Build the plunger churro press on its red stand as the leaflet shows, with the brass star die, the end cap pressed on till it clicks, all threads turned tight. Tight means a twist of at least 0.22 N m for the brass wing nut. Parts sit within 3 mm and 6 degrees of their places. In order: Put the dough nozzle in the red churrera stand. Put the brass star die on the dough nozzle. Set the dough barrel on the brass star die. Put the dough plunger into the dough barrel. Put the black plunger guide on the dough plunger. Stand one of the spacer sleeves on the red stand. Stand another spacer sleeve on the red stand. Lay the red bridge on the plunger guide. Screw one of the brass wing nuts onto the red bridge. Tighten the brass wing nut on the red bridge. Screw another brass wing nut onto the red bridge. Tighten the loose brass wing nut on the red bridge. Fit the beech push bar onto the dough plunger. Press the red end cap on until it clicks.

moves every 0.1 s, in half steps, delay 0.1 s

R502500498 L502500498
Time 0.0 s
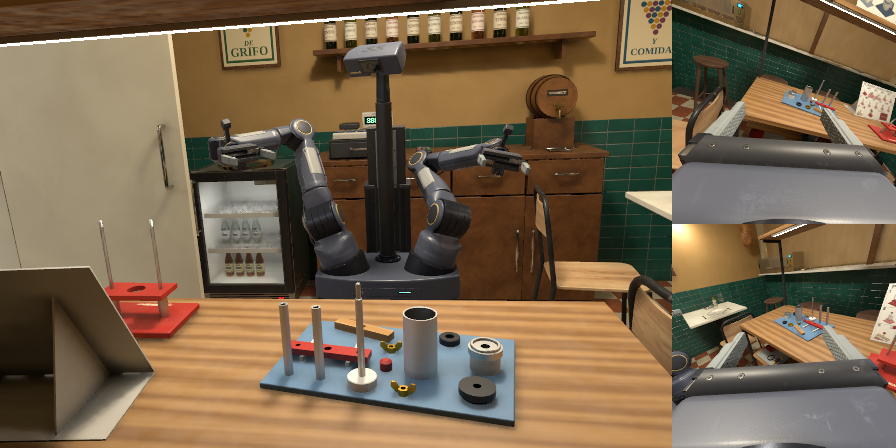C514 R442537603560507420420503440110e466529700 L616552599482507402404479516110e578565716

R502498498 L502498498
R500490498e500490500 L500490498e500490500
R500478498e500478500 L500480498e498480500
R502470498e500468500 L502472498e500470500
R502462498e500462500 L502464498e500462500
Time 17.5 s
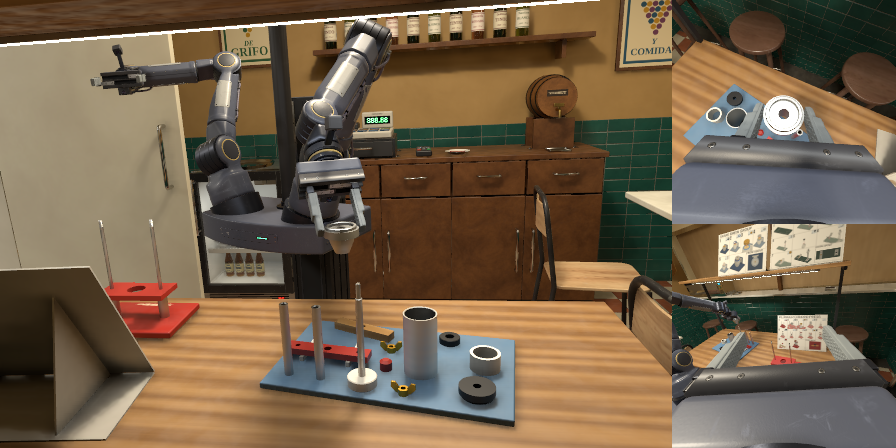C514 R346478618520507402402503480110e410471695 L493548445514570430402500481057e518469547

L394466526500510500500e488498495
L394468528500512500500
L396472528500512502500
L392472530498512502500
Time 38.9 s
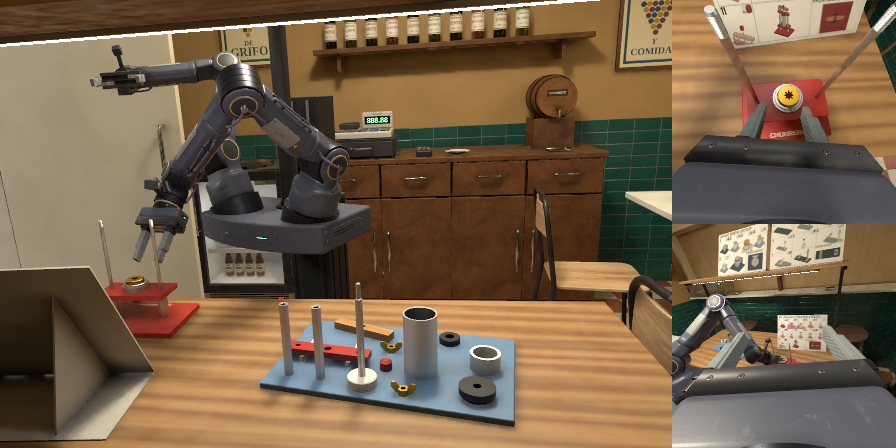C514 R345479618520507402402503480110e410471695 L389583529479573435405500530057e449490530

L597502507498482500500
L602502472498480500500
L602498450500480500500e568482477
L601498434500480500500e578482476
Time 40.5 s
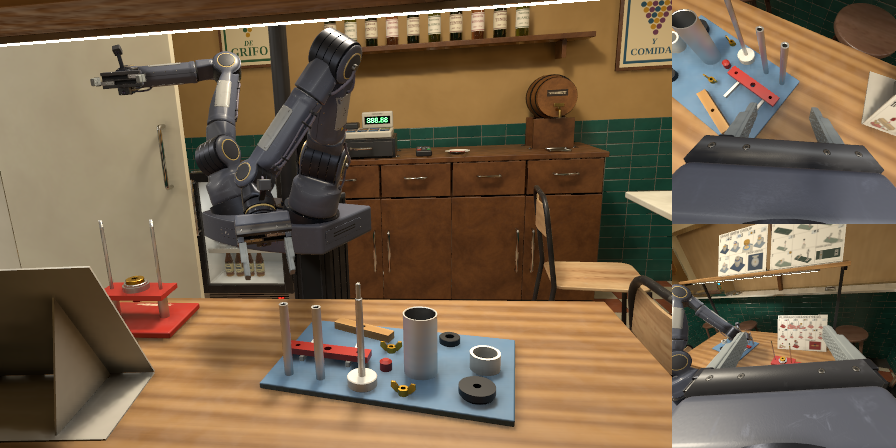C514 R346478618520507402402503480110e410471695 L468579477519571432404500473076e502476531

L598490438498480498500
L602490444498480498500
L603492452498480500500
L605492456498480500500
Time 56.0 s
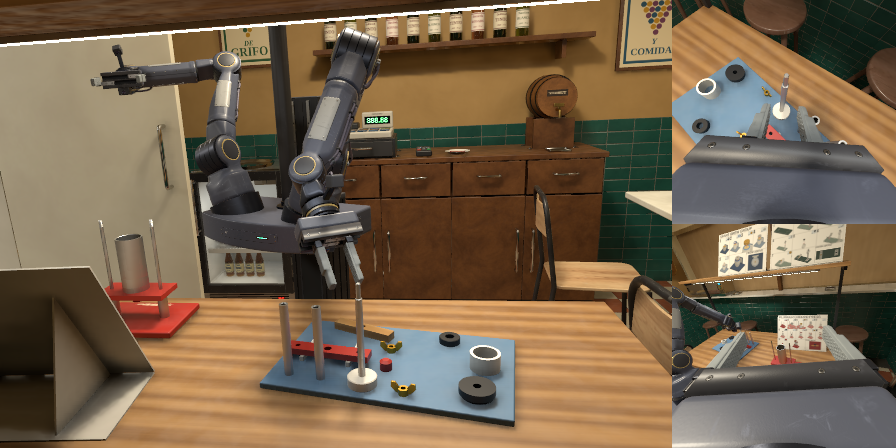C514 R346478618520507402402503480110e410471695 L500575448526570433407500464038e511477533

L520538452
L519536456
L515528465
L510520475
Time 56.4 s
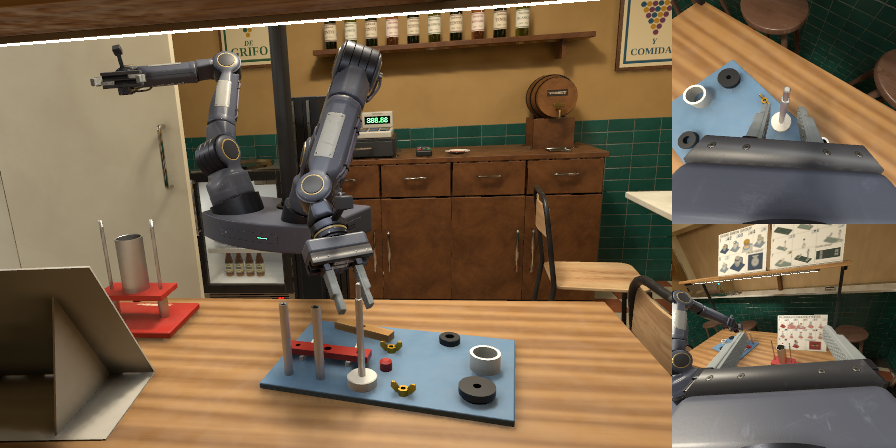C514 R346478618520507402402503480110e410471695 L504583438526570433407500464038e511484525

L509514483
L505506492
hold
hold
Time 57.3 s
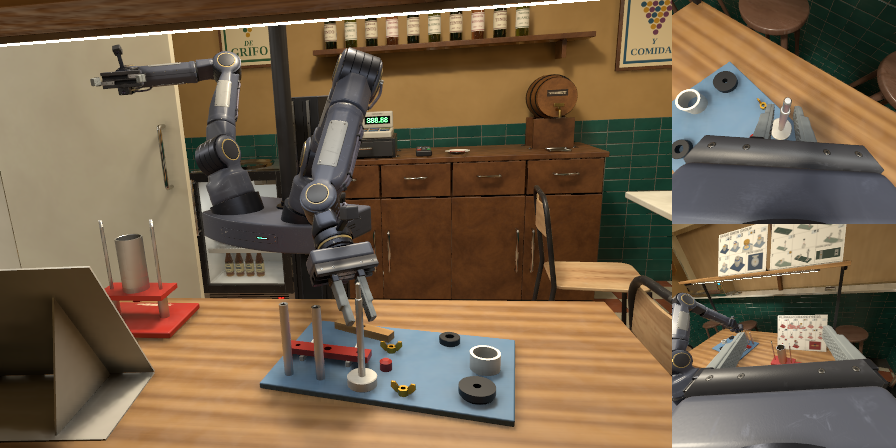C514 R346478618520507402402503480110e410471695 L505585435526570433407500464013e511487523

hold
hold
hold
L500484502
L500468500
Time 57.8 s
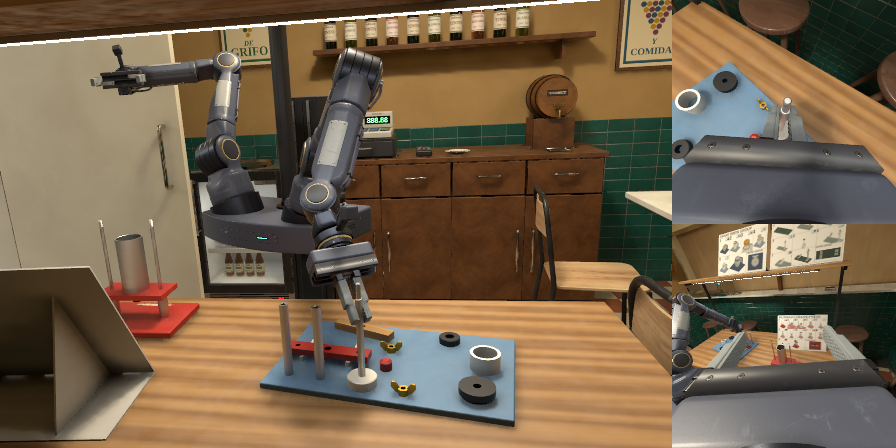C514 R346478618520507402402503480110e410471695 L505584436526570433407500464011e511486524

L497440490498502500500
L494416478498506500500
L484400469498510500500
L473398468500512498500
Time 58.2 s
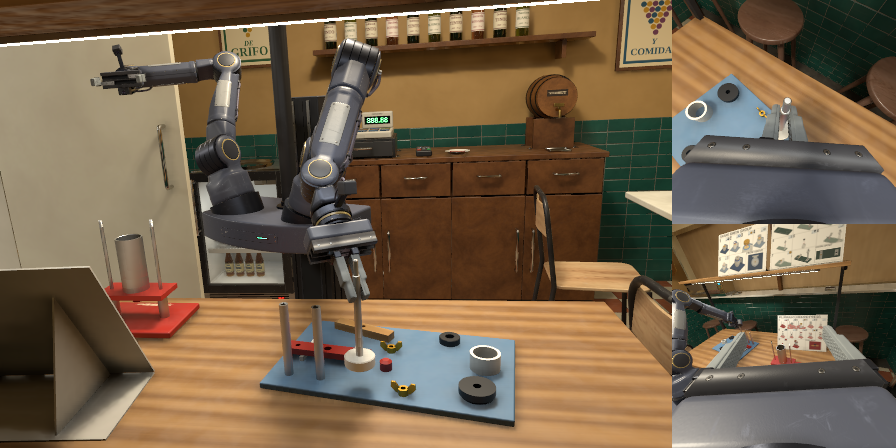C514 R346478618520507402402503480110e410471695 L503569431523570432405500468011e511480529

L458402475500514498500
L443406486498516500500
L428414504498516500500
L419428518500516500500
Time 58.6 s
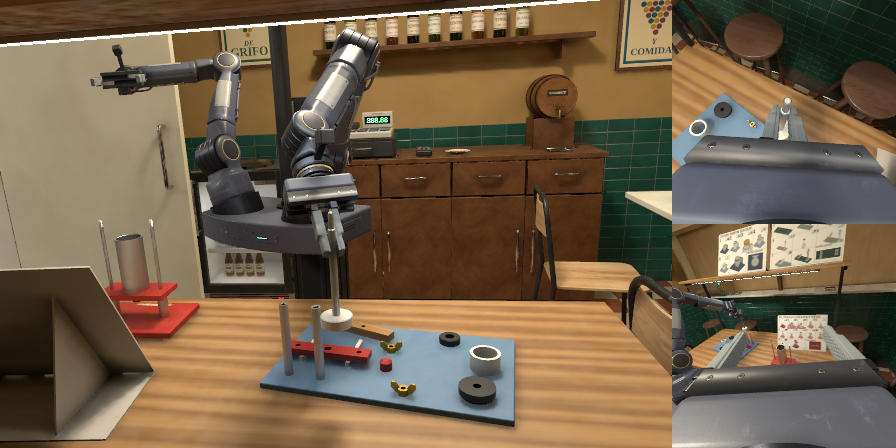C514 R346478618520507402402503480110e410471695 L492550428516570430402500478011e510475534

L408436529500516500500
L411448537500516500500
L407456545498516500500e494484521
L406460551498516502500
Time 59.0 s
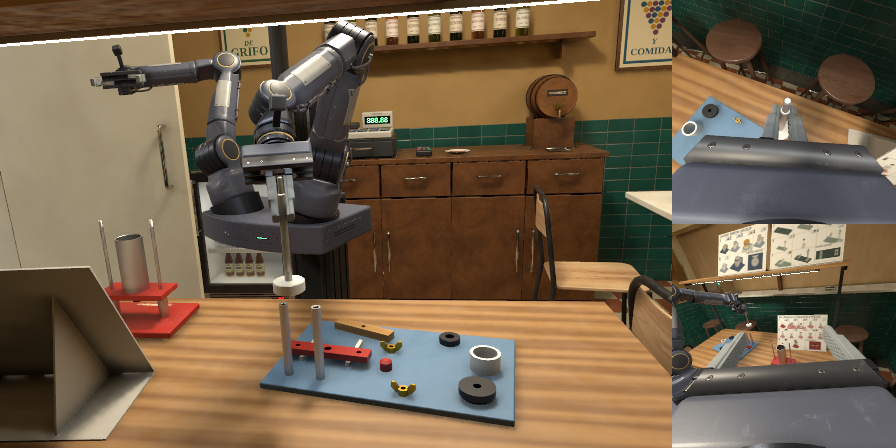C514 R346479618520507402402503480110e410471695 L472538436507570429401500490011e508471539

L406466555500516500500
L404468556500516500500
L406472557500516500500
L408474559500516502500
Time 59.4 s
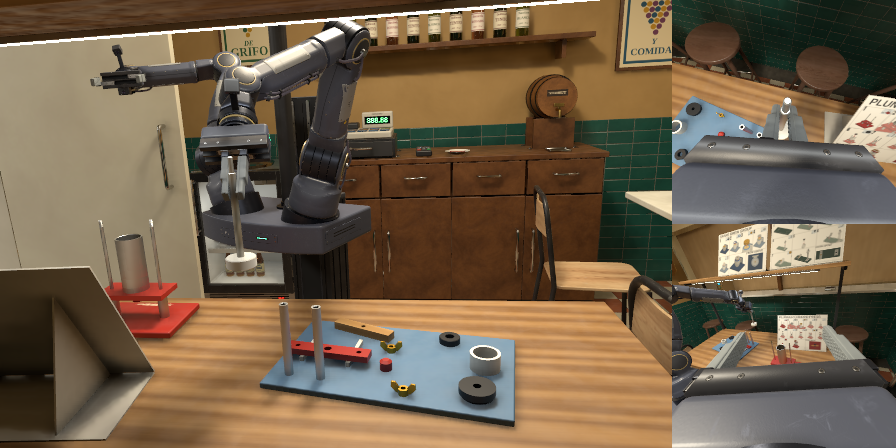C514 R346478618520507402402503480110e410471695 L451531447499570428400500502011e505468542

L410476561500516502500
L409478563500516500500
L409480565500516500500
L411482567500516500500
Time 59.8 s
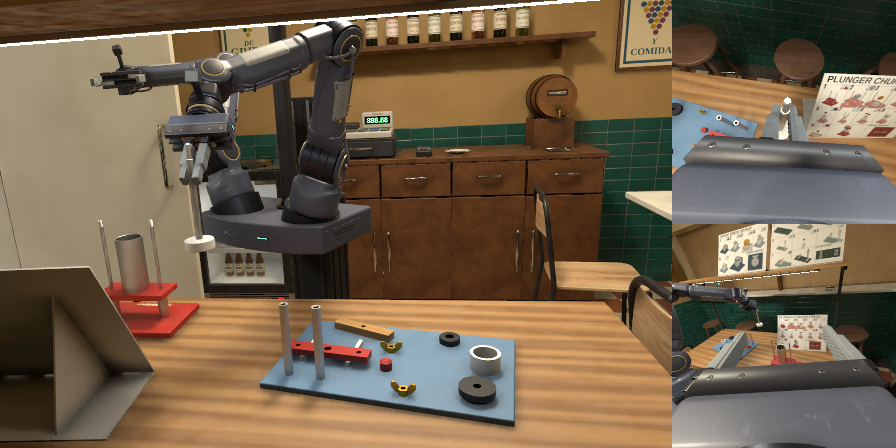C514 R346479618520507402402503480110e410471695 L431527461490570429401500514011e501466543

L411482567500516500500
L409484569500516500500
L413486569500516500500
L413488573500516502500
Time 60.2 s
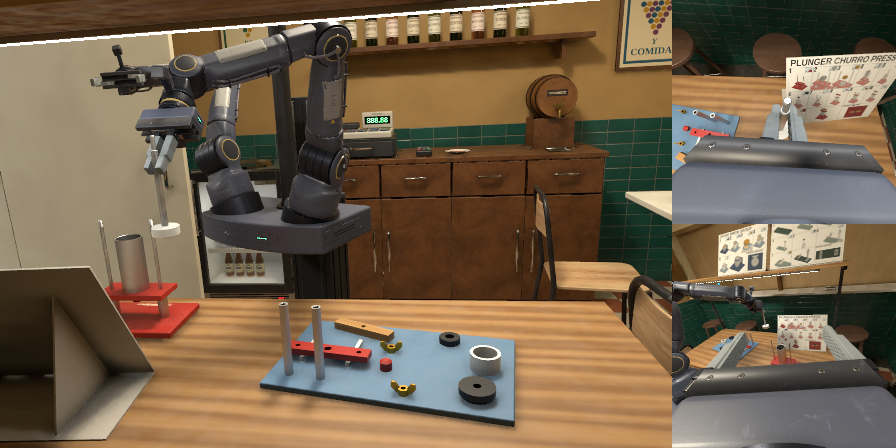C514 R346479618520507402402503480110e410471695 L412524475482570431403501525011e494466542

L415490575500516502500
L420492576500516500500
L420494580500516500500
L424498584500516500500e453508494
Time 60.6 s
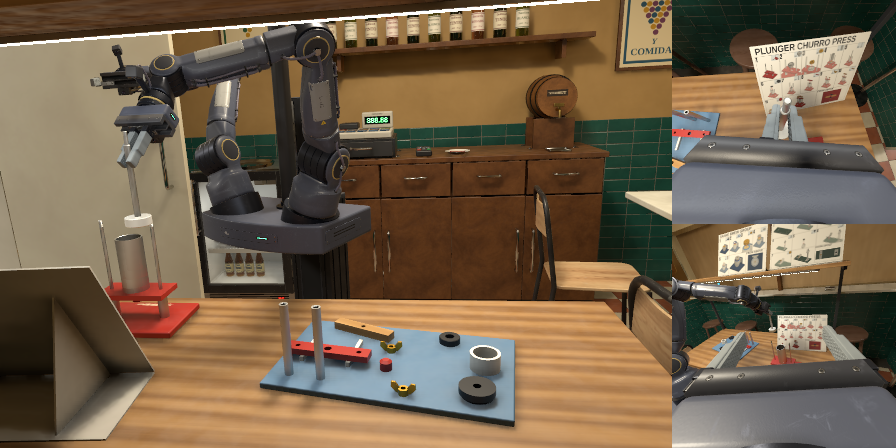C514 R346479618520507402402503480110e410471695 L394523491474570433407500536011e485467541

L433508587500512502500
L441516589500508502500
L458528581
L473540570
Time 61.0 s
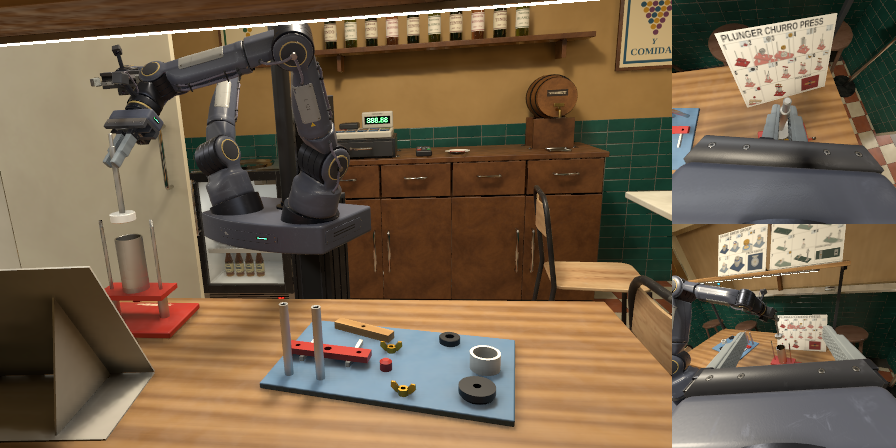C514 R345479618520507402402503480110e410471695 L381526510470570435409500542011e475468542

L489542543
L499532518
L505518508
L504506504
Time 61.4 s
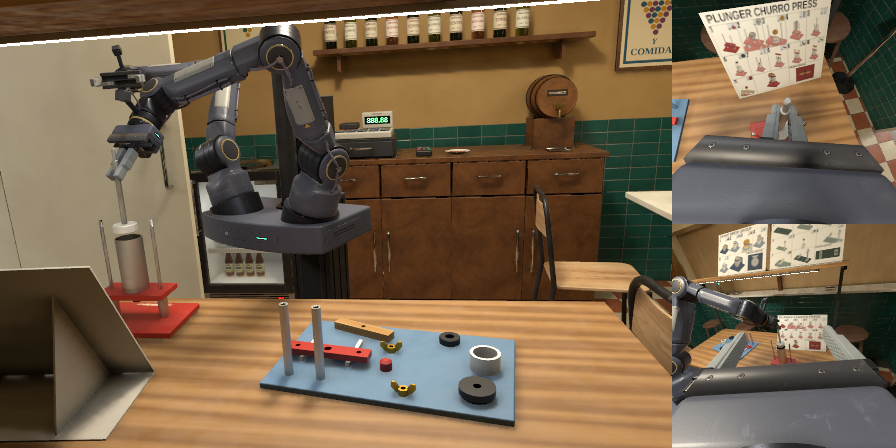C514 R345479618520507402402503480110e410471695 L379534516470570435409500542011e470469542

hold
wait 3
L506496500
hold
hold
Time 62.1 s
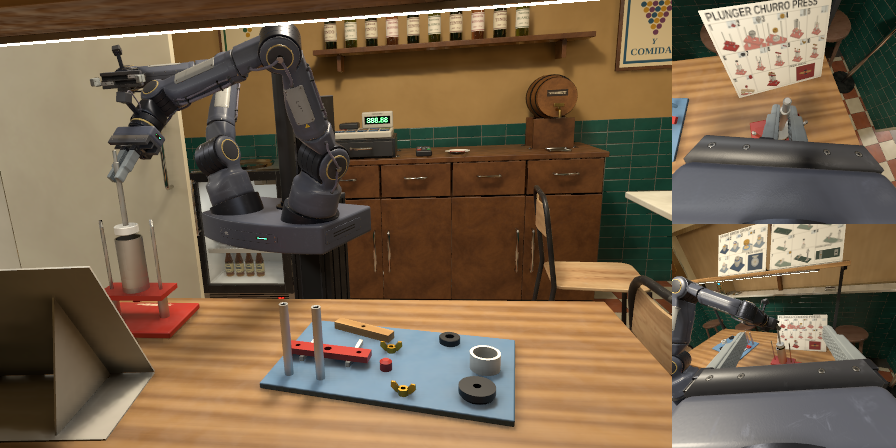C514 R345479618520507402402503480110e410471695 L379534516470570435409500542011e471469542

L504498500
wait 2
L502506500
L502514500
L502518502
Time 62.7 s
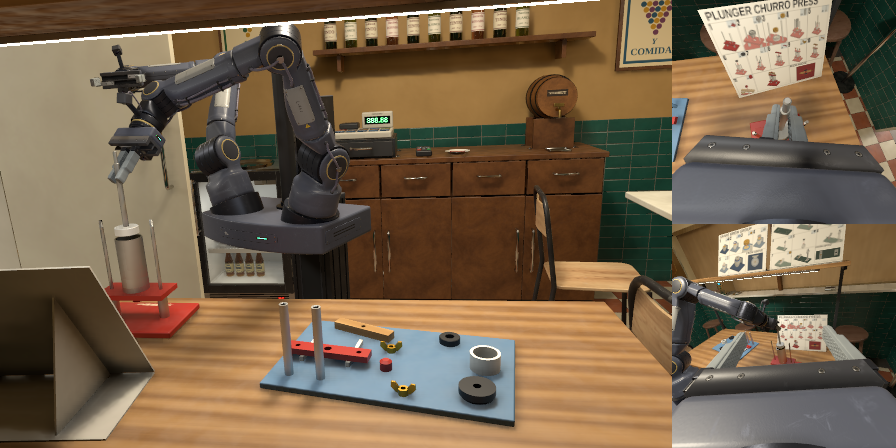C514 R345479618520507402402503480110e410471695 L379535515470570435409500542011e470469542

L504522502
L504536502
L502550500
L502566500
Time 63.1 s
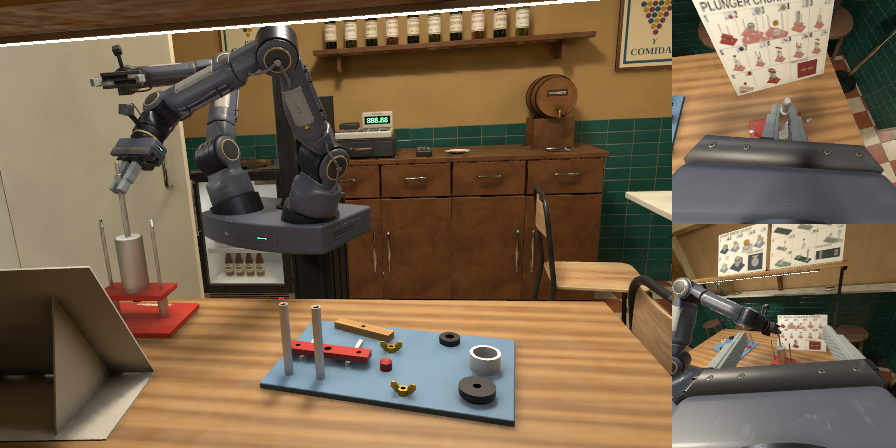C514 R345479618520507402402503480110e410471695 L379543515470570435409500542011e468471540

L502574502
L502568502
L504552502
L504534502
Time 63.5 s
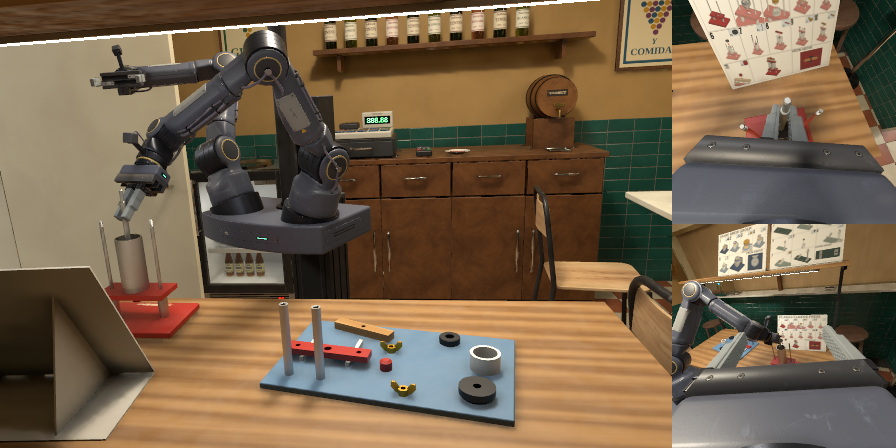C514 R345479618520507402402503480110e410471695 L379558515470570435409500542011e462475537

L504522500e489514489
hold
L502500502
hold
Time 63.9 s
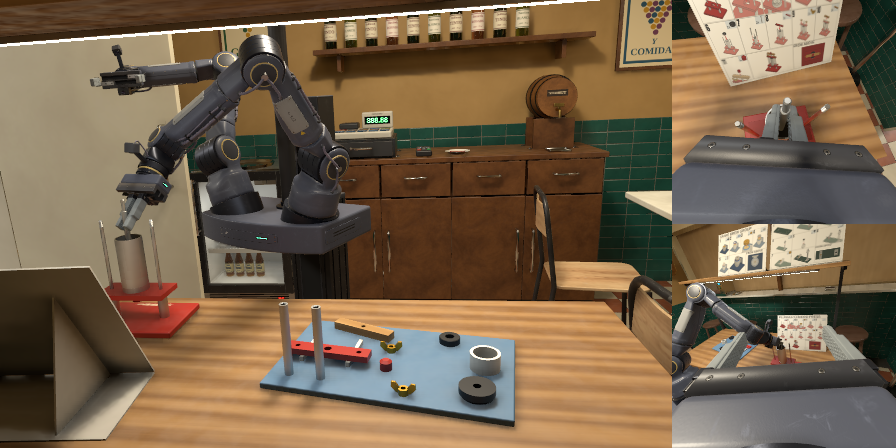C514 R345479618520507402402503480110e410471695 L379561515470570435409500542011e460477536

hold
L502500502500500500515
hold
hold
L504500500
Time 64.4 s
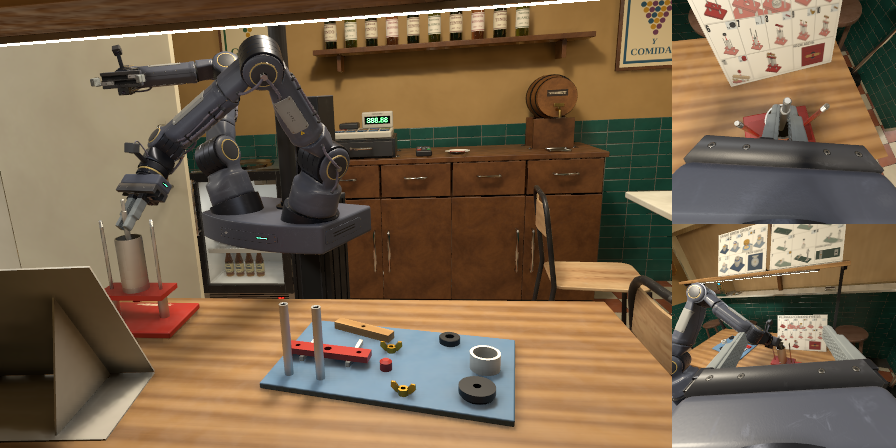C514 R345479618520507402402503480110e410471695 L379561516470570435409500542014e460477536

hold
hold
hold
hold
L505488508
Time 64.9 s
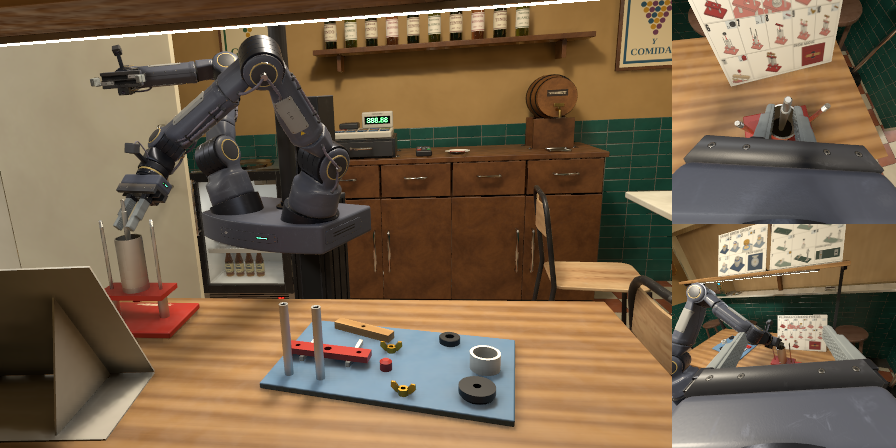C514 R345479618520507402402503480110e410471695 L380561515470570435409500542026e460477536

L509476515
L514464523
L518458529500500500540
L522454530500498500540
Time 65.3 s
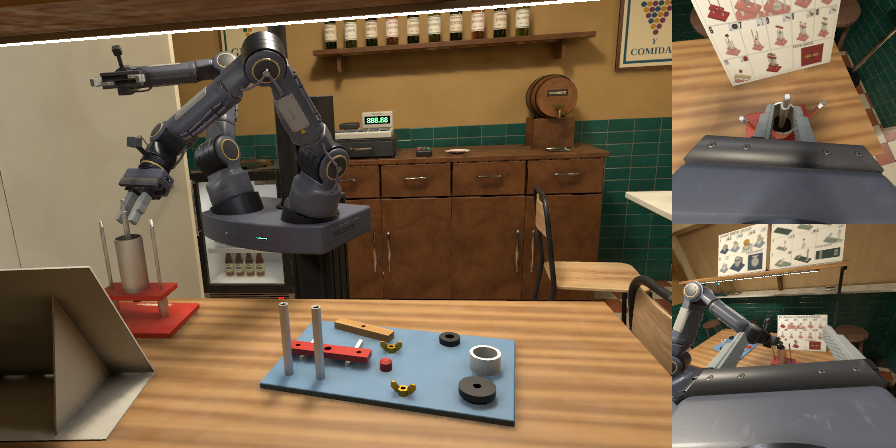C514 R345479618520507402402503480110e410471695 L381555519470570435409500542026e464473539

L530454530500496500540
L544452529500494500540
L562452521500492500540
L581464504500490500538
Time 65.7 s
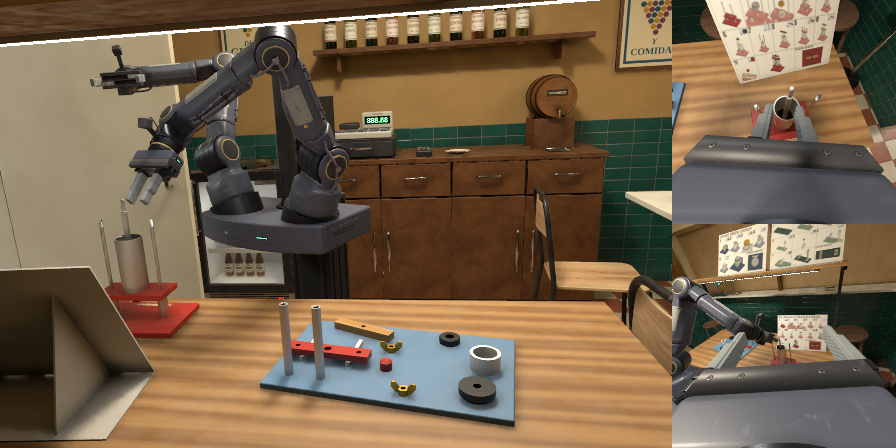C514 R345479618520507402402503480110e410471695 L389546525472570434408500539045e473467544

L595480481500490500500
L597500460500490500500
L598516446500488500500
L592526439500488500500
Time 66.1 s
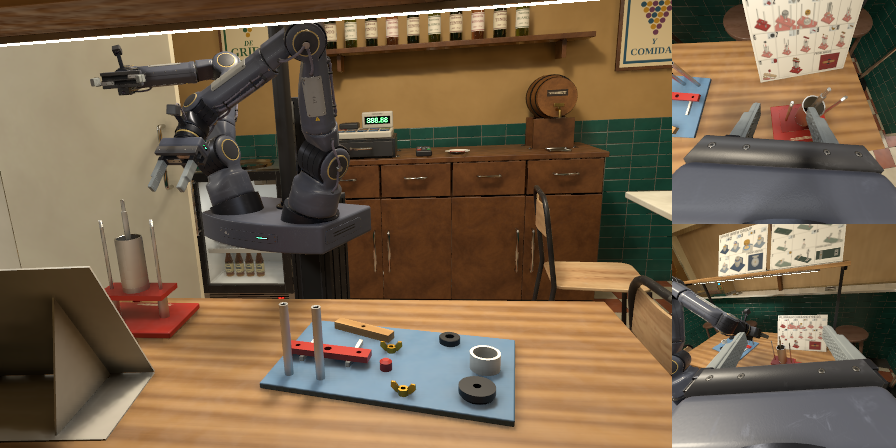C514 R346478618520507402402503480110e410471695 L408543520476569432405500532070e490462549

L591532435500488498500
L587536433502488498500
L585538433500488500500
L585538433500488500500
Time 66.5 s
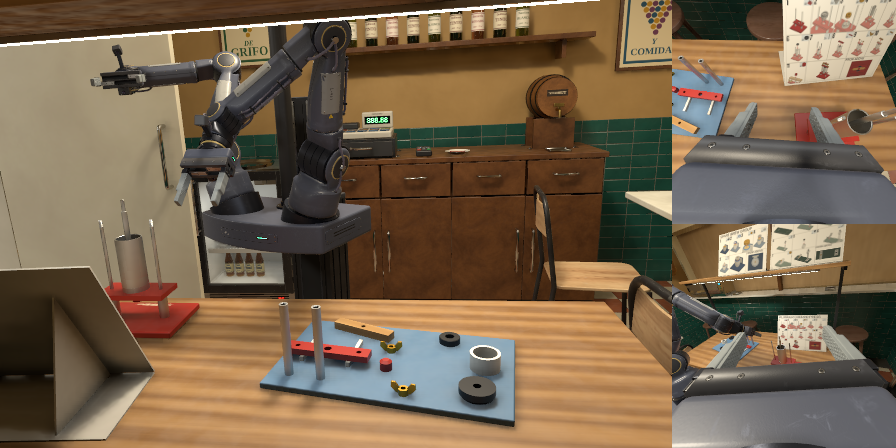C514 R346479618520507402402503480110e410471695 L427550506483570430403500524075e499461552

L583538435500490500500
L585540433500490500500
L583538437500488500500
L585540437500488500500e521512482
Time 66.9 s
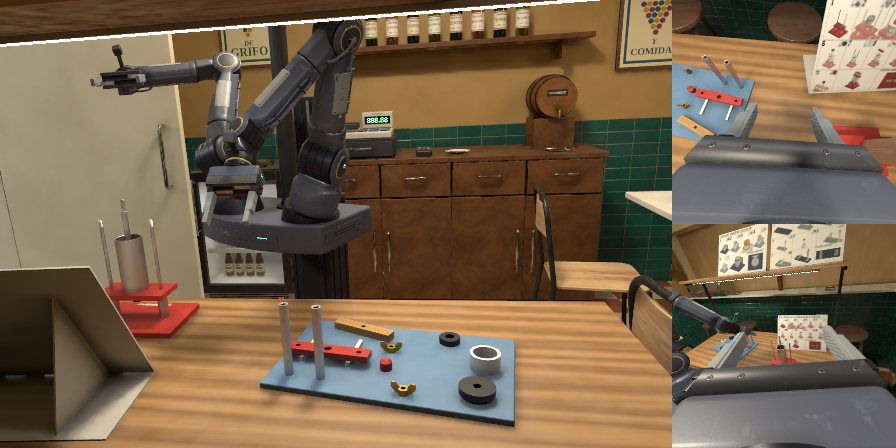C514 R346478618520507402402503480110e410471695 L445559492488570429401500516075e504462551

L585540437500488500500
L589540437500488500500
L588538439498490500500
L588538443498490500500
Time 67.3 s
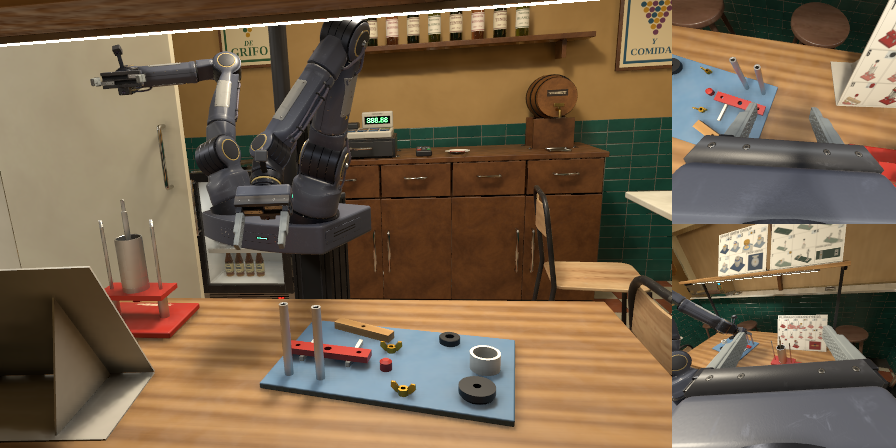C514 R346478618520507402402503480110e410471695 L463567478495570429400500508075e508466546

L590536445500488500500
L594538447500488500500
L592536449500488500500
L594536451500488500500
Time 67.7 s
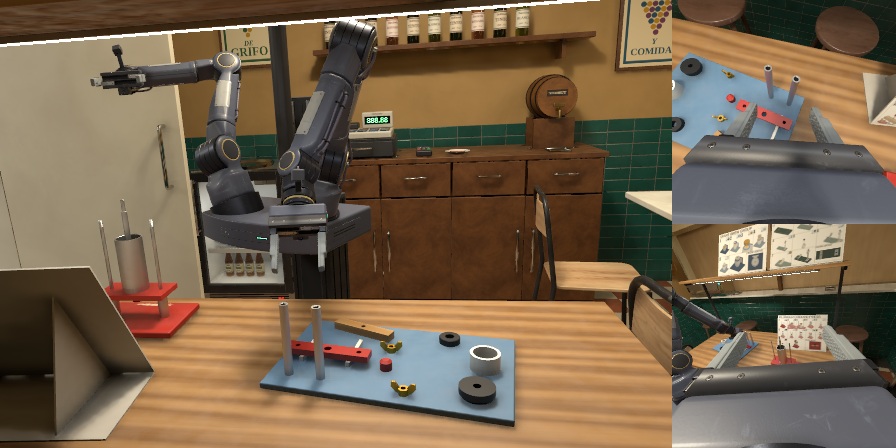C514 R346478618520507402402503480110e410471695 L482576466500570428400500499075e512471540

L596534450498490500500
L595532453498490500500
L597534454500488500500
L597534456500488500500
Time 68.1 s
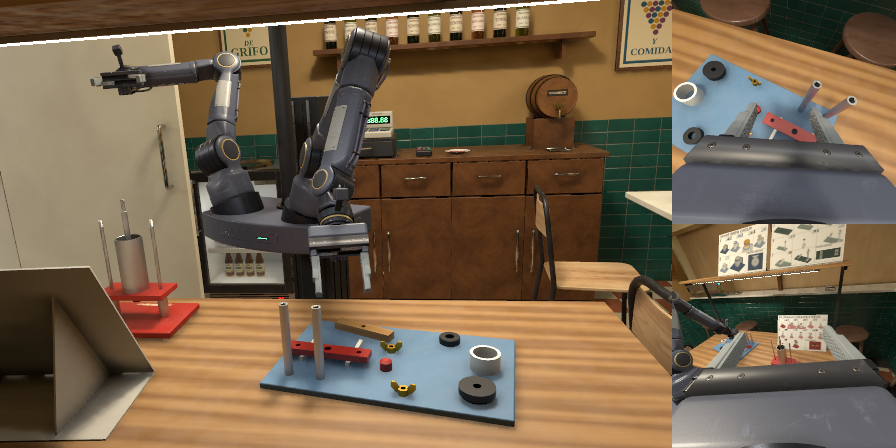C514 R346478618520507402402503480110e410471695 L503583455506570428400500491075e519478535

L599534456500488500500
L597532456500490500500
L599534456500490498500
L593536459
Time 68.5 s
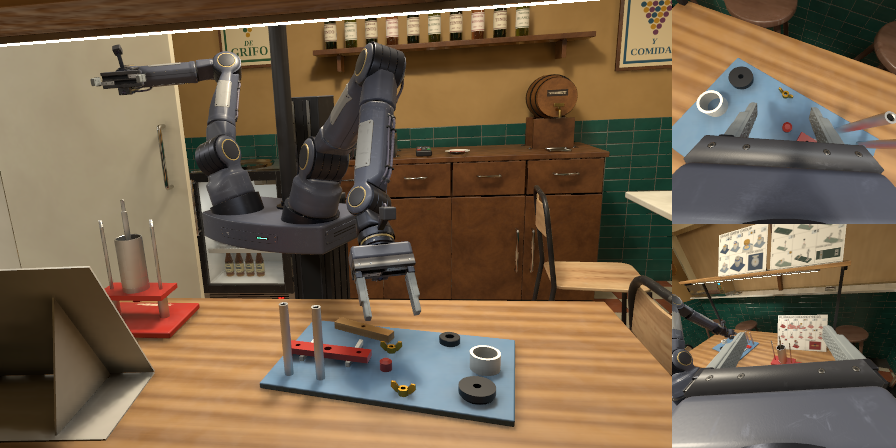C514 R346478618520507402402503480110e410471695 L524591445512570430401500483075e527487530

L591536457498496500500
L583536457
L571536460
L550530466
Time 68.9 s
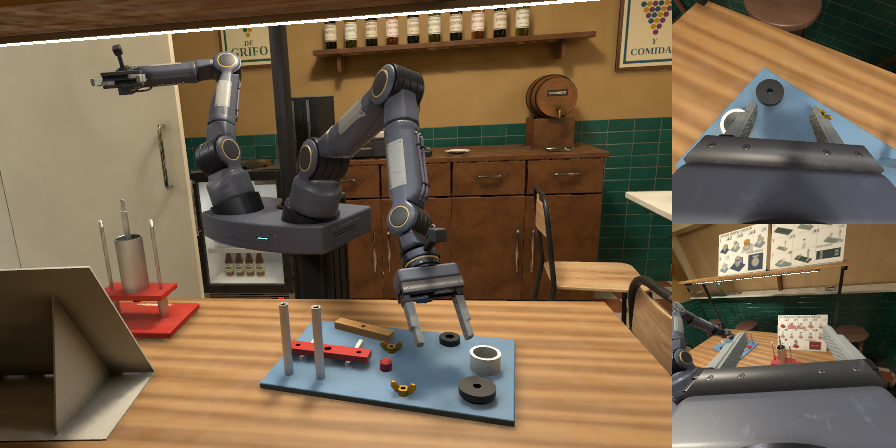C514 R346478618520507402402503480110e410471695 L543600436514570430402500480075e535500527

L526520476
L509510489
L502502498
hold
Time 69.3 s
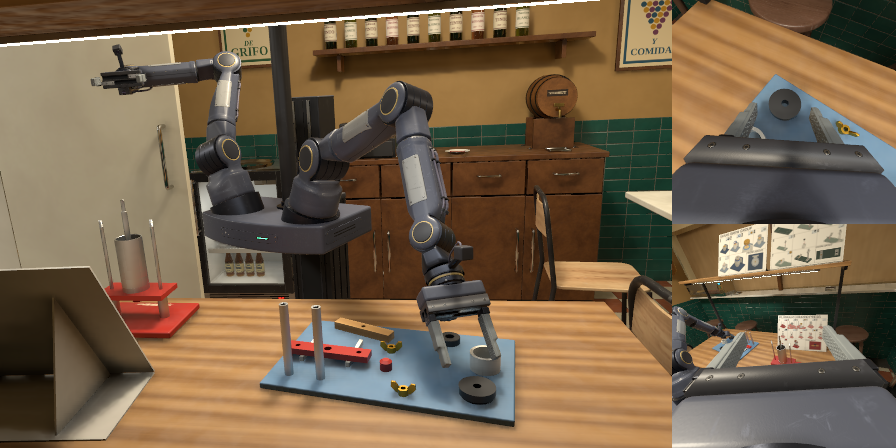C514 R346478618520507402402503480110e410471695 L549604431514570429402500480075e536505525

hold
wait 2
L498498502
L496498502
hold
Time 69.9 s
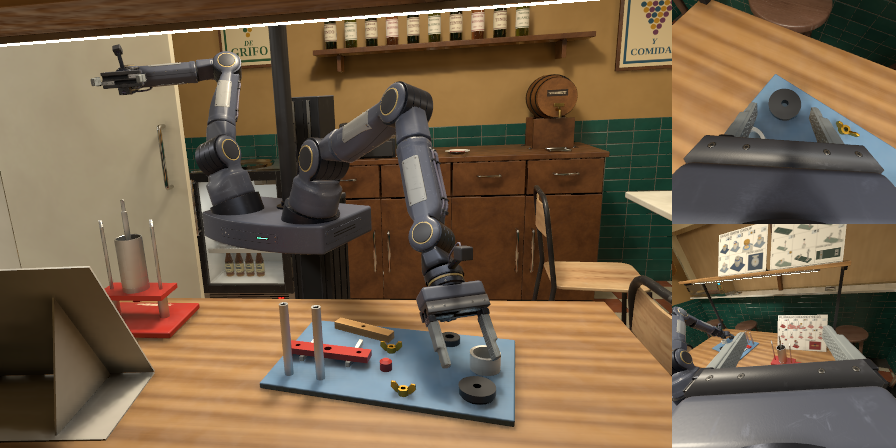C514 R346478618520507402402503480110e410471695 L548604431514569429402500480075e536505525

hold
hold
L501506492
L503516482
L502526474
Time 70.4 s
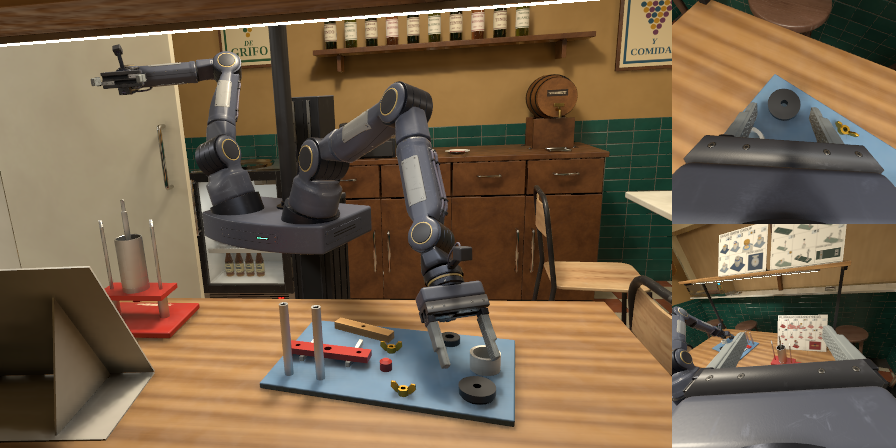C514 R346478618520507402402503480110e410471695 L548605430514569429402500480075e536507523

L504528472
L504524478
L503516484
L499506492
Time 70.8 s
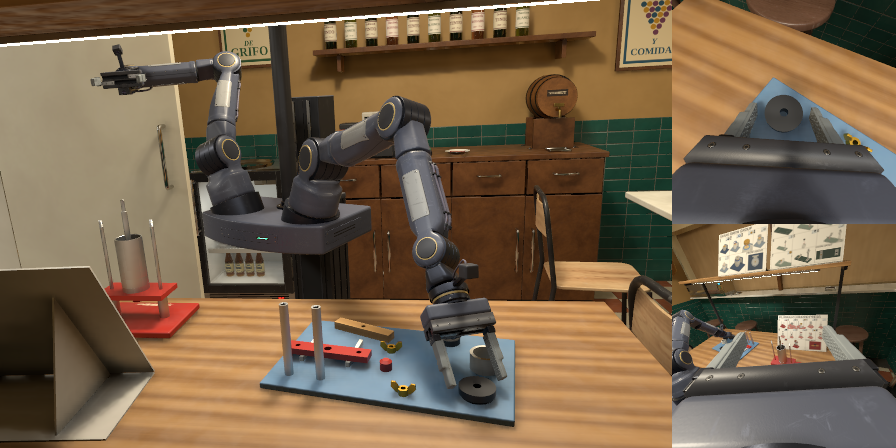C514 R346478618520507402402503480110e410471695 L549611425514570429402500480075e534514519

hold
hold
L500498502500500500460
L500498502500500500460
L500498502500500500460
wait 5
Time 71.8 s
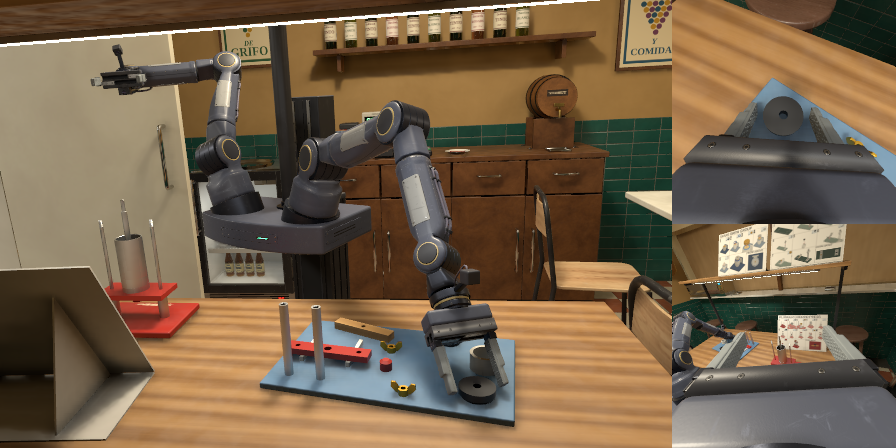C514 R346478618520507402402503480110e410471695 L549611424514570429402500480075e534514519

hold
L500498502500500500460
L500498500500500500490
L500498500500500500490
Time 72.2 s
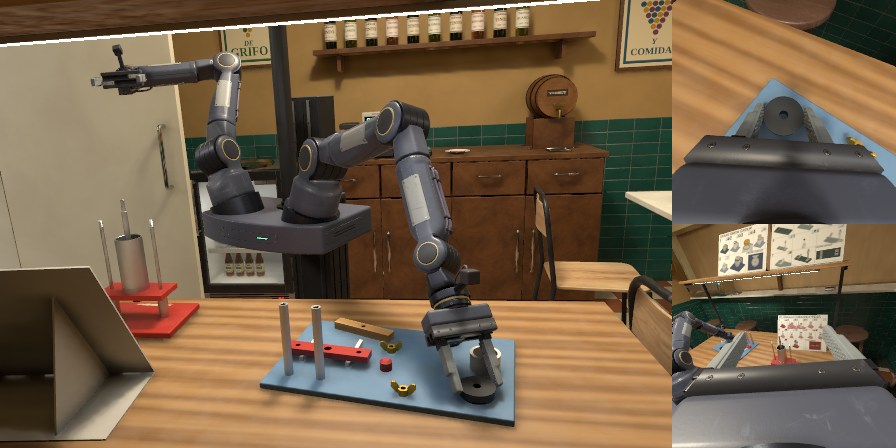C514 R346478618520507402402503480110e410471695 L549611424514570430402500480057e534514519

L500498502500500500490
hold
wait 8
L500484502
L496468504
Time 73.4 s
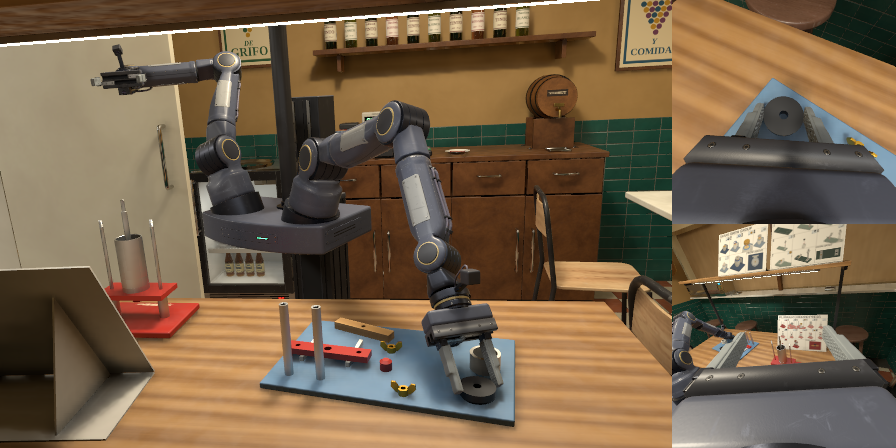C514 R346478618520507402402503480110e410471695 L549611424514570430402500480057e533513519

L479448514498500498500
L456436525498500496500
L435430537496500494500
L423434544494500494500e462422523
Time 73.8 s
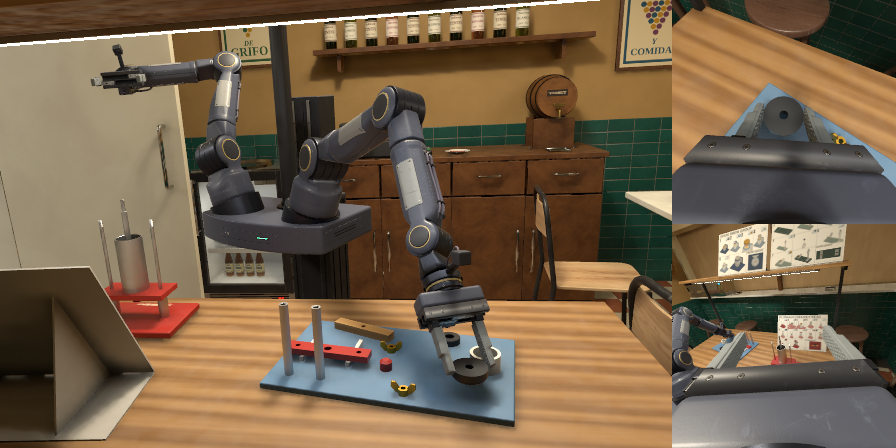C514 R346478618520507402402503480110e410471695 L543600427515568429402501480057e529500523

L417438548494500494500e458426523
L413440549493500492500
L410442549493500492500
L412446549494500494500
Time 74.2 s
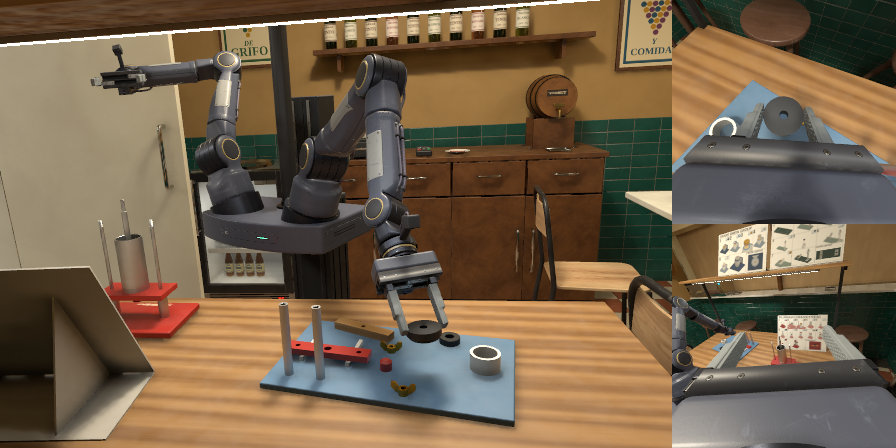C514 R346478618520507402402503480110e410470695 L525587438518564425402505480057e520485528

L411446547494502494500
L409446547494502494500
L411450547496502496500
L409450547496504496500
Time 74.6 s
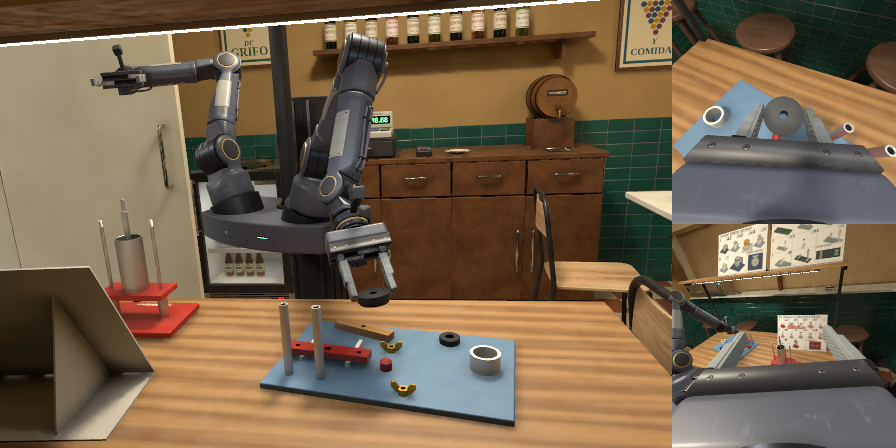C514 R346478618520507402402503480110e410470695 L506575448520559422402508481057e512475535

L405448547496504496500
L407450545498504498500
L405452545498504498500
L407452545498506500500
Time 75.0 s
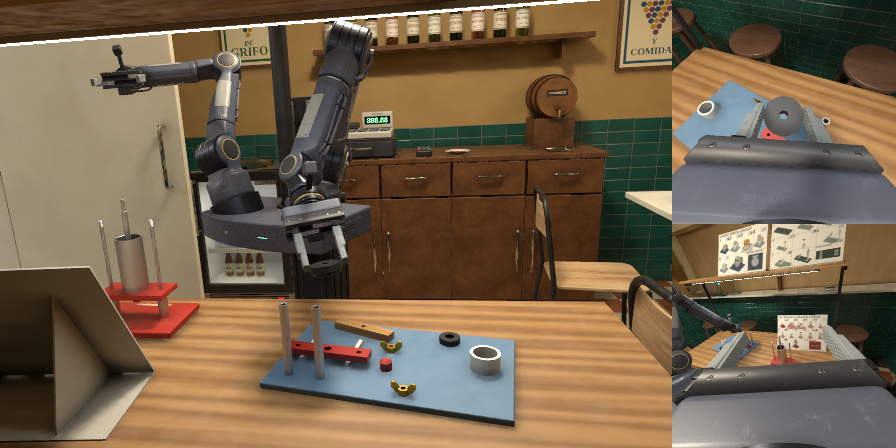C514 R346478618520507402402503480110e410470695 L486565458519557420402510484057e506469541

L403452546500506500500
L405454545502506500500
L401456546502508502500
L403458548502510502500
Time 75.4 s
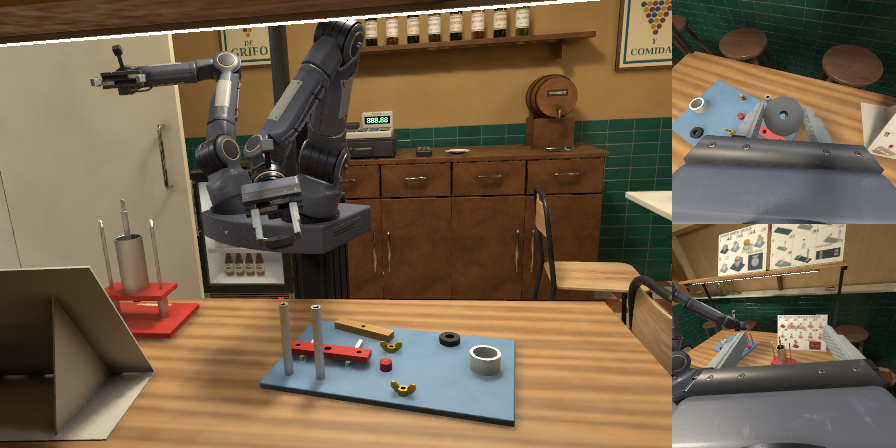C514 R346478618520507402402503480110e410470695 L465555468515557419401510488057e501465545

L401460548502510504500
L401462548504508504500
L404466550506510504500
L400466552506512504500
